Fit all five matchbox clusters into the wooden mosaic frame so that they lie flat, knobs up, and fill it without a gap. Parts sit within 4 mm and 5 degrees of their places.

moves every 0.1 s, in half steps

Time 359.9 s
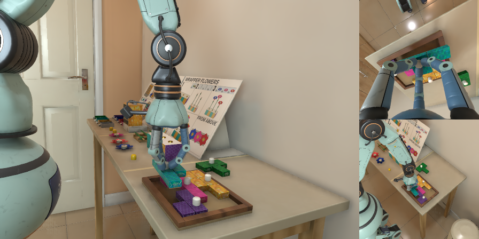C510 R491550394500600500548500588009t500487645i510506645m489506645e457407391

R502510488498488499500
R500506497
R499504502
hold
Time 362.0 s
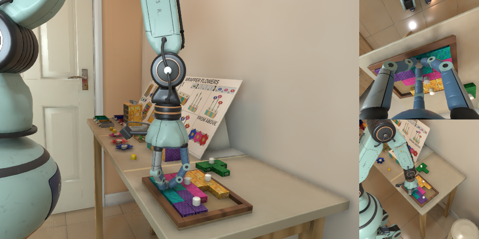C510 R492560393500600499542501591009t500487645i510506645m489506645e467414392

hold
Rt500511494i486491491m514492492
R500502500t500499500i499500500m501500500
Rt500498500i502501500m498501500
Rt500496500i503502500m497502500
Rt500494500i506504500m495503500
R500498500t500492501i508505501m493504501
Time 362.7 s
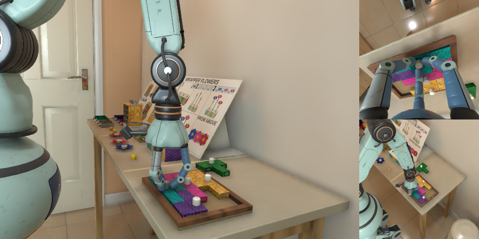C510 R492560393500600499542501591019t500482645i515509645m485508645e467414392

R500482500t500492502i509505502
R503464505t500496501i505503501
R520456530502496501500t500500501i501500501
R538460558502494501500t500501500
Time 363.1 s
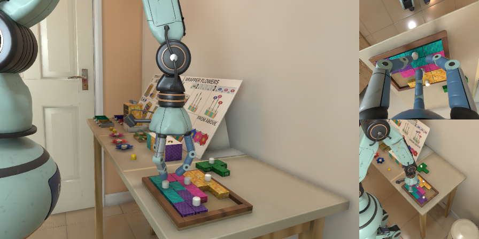C510 R494553397499600500541501591031t500476647i521512647m480511646e462410393

R551476577500492500500
R558490586500490500500
R559500589500490500500
R559502589501492498500
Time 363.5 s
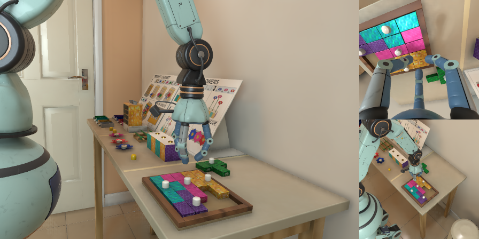C510 R507551416499600499534501594030t500477647i520511647m480511646e464413400

R559500589501492498500
R558500586503492500500
R558504586503490500500
R554510579501492498500
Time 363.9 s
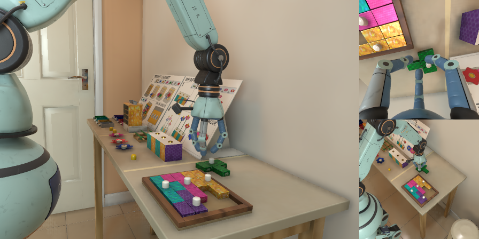C510 R519551434499600499528501596030t500477647i520511647m480511646e469420409

R541520560501494498500
R524526536501496498500
R511522515
R503512505
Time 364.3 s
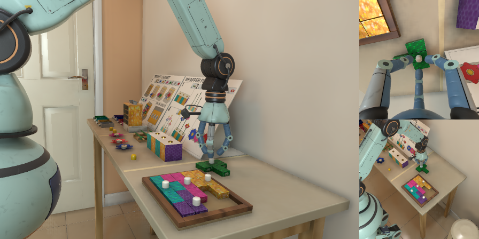C510 R524556441500600499526501596030t500477647i520511647m480511646e474427414

hold
R500502500
hold
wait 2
R500508497
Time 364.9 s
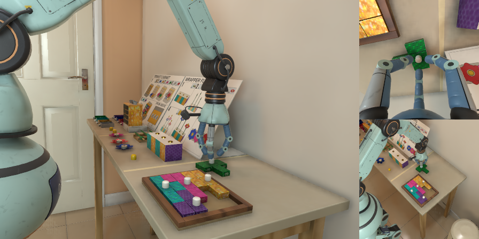C510 R524556441500600500526500596030t500477647i520511647m480511646e474428414

R498518496
R498520496
R500518497
R500514500
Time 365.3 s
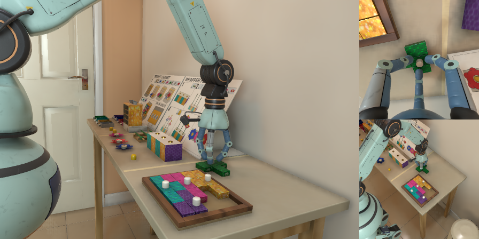C510 R524560441500600500526500596030t500477647i520511647m480511646e476430415

R500510500
R500506500
R500502500
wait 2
R500500500t500512500i490495500m509495501
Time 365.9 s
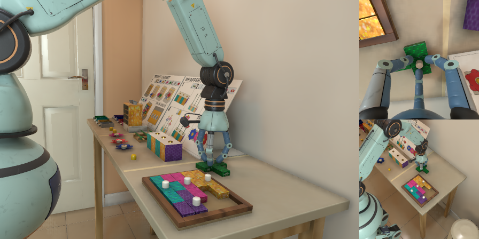C510 R524561441500600500526500596029t500477647i520511647m480511646e476430415

R500498500
Rt500506500i495497500m505497500
Rt500507497i490494495m510494495
Rt500513493i483490489m517490489
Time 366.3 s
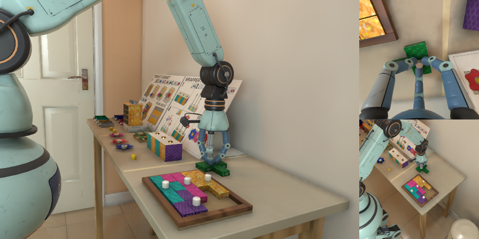C510 R524561441500600500526500596012t500487646i512507646m487507646e476430415

Rt500517491i479488486m521488486
R500498500t500518490i477487485m523488485
R500492500i477487485m523487485
R500476500
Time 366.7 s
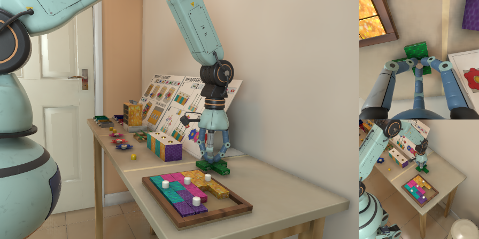C510 R524560441500600500526500596009t500488646i511506646m488507646e476430415

R500462497500504500500i478488485
R500454482500528500500t500516490m522488485
R498454465500554500500
R499466455500568500500t500516491i479488486m521489486
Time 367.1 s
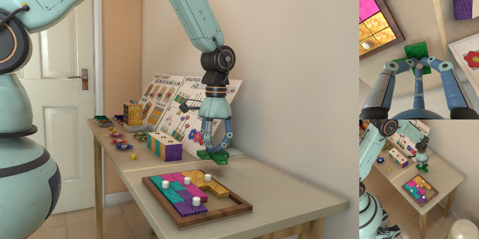C510 R524550436500600500551500586009t500489646i511506646m488507646e472423411

R497482451500572500500
R499492452500574500500t500517490i478487484m523488484
R499496452500576500500
R497500451500576500500
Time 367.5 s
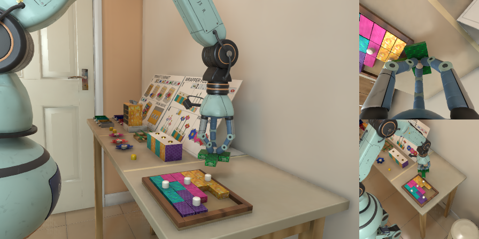C510 R523548425500600500589500545009t500489646i511506646m488507646e470420406

R497500451500574500500
R497500451500574500500i477487484
R499500452500576500500
R499500452500574500500
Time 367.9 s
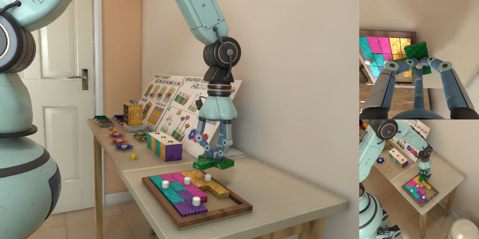C510 R523549414500600500599500490009t500488646i511506646m488507646e470418401

R497500451500574500500
R497500451500574500500
R497500451500576500500
R499500452500574500500
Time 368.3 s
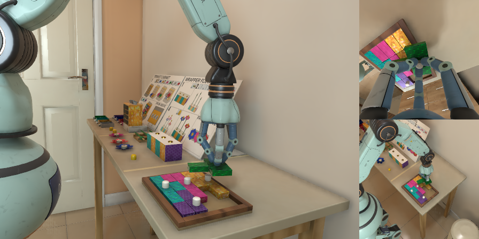C510 R522549403500600500578500438009t500488646i511506646m488507646e470417396

R499500452500574500500
R497500451499574502500
R497500451499576502500
R497500451500576500500
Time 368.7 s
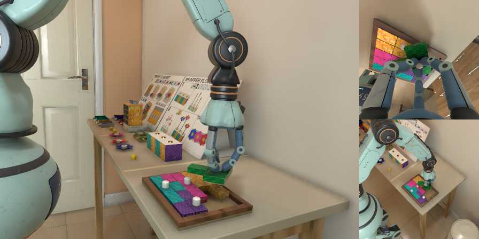C510 R522549393500600500532500405009t500489646i511506646m488507646e470416391

R497500451500574500500
R497500451498572499500
R497502453498570499500
R498506465500558500500
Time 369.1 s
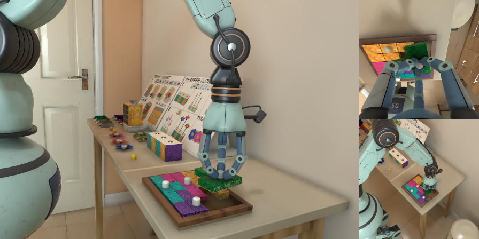C510 R521549383500600500481500402009t500489646i511506646m488507646e470416386

R498510475500542500500
R499510486500522500500
R501508496
hold
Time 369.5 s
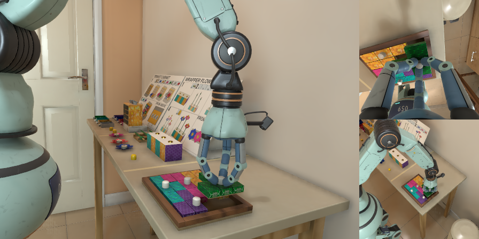C510 R521551380500600500467500406009t500489646i511506646m488507646e472417384

hold
hold
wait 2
R500506500500498500500
R500512503500496500500
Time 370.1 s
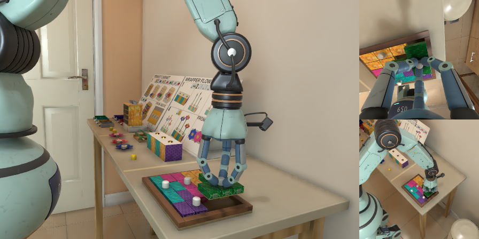C510 R521552380500600500468500405009t500489646i511506646m488507646e472417384

R500518503
R500522500
R500518500
R500510500
